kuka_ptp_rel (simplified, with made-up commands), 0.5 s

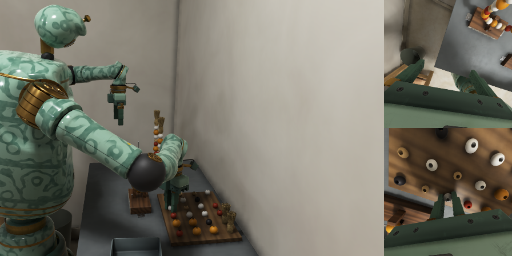R joints 69 39 -79 105 98 -105 70, 457 -168 30, 0 0 -100, 46 -89 0, 19. L joints 81 79 -63 133 135 -121 95, 360 332 214, 0 -1 -100, 1 -100 1, 110. Torso joints 276. Base. Camera 123 -1173 583, 35 90 -25, 94 -35 6

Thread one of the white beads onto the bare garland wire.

R: PTP_REL {A1 8.48, A2 2.75, A3 -0.62, A4 5.61, A5 10.74, A6 -5.42, A7 12.78}
R: GRIP(0.0)
